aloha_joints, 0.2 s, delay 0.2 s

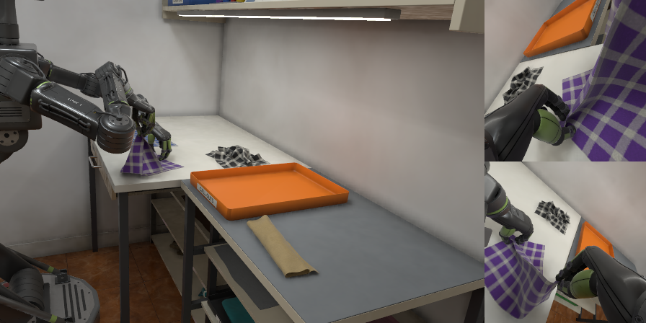R joints 62 38 -58 135 43 -110 74, 407 -124 958, 2 -2 -100, 100 -1 2, 0, tips 13 39 125, 24 49 125, 4 49 126, -10 43 56, -22 42 51. L joints 68 32 -86 98 52 -51 30, 503 27 816, 1 -1 -100, -73 69 -1, 15, tips 15 -27 125, 21 -57 126, 4 -57 126, -10 -40 66, -21 -39 60. Torso joints 384. Base. Camera 107 -1506 1318, 42 85 -30, 90 -42 7
[1.192, 0.558, -1.497, 1.718, 0.914, -0.899, 0.528, 0.15, 0.015, -0.027, 0.125, 0.021, -0.057, 0.126, 0.004, -0.057, 0.126, -0.010, -0.040, 0.066, -0.021, -0.039, 0.060, 1.091, 0.666, -1.017, 2.359, 0.743, -1.919, 1.288, 0.00, 0.013, 0.039, 0.125, 0.024, 0.049, 0.125, 0.004, 0.049, 0.126, -0.010, 0.043, 0.056, -0.022, 0.042, 0.051, 0.384, 0.000, 0.000, 0.000]

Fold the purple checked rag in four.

[1.181, 0.560, -1.500, 1.718, 0.901, -0.889, 0.534, 0.03, 0.015, -0.036, 0.124, 0.024, -0.052, 0.126, 0.007, -0.052, 0.126, -0.010, -0.040, 0.065, -0.021, -0.039, 0.060, 1.091, 0.666, -1.016, 2.359, 0.744, -1.919, 1.287, 0.00, 0.017, 0.060, 0.118, 0.021, 0.041, 0.122, 0.005, 0.040, 0.120, -0.011, 0.043, 0.056, -0.021, 0.041, 0.051, 0.384, 0.000, 0.000, 0.000]
